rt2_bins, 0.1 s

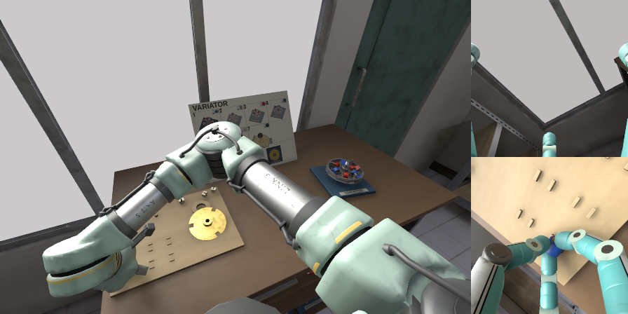R 445 64 33, 42 -5 -91, -90 12 -42, 9, tips 0 -8 146, 14 7 146, -13 7 146. L 398 392 412, 98 -20 -7, -21 -98 -5, 142, tips 0 82 147, 71 -41 147, -71 -41 147. Base. Head -30 36. Camera 101 -40 547, 70 -40 -59, -50 -87 0

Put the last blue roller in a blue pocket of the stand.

0 129 128 129 128 128 128 255 128 128 128 128 128 128 128 128 128 128 128 128 128 128 128 0 128 128 128 128 128 128 128 128 128 128 128 128 128 128
